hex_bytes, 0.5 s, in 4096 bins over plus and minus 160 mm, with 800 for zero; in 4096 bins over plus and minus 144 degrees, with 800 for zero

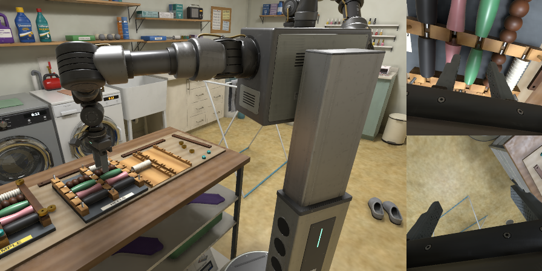R 379 129 1166, 0 100 0, -93 0 -36, 110. L -377 481 807, -1 100 0, -75 -1 67, 44. Base. Camera 582, 0 40 92, 100 -1 0

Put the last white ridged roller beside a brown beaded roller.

80080080080080080000022C7A38238008008009A3800800800
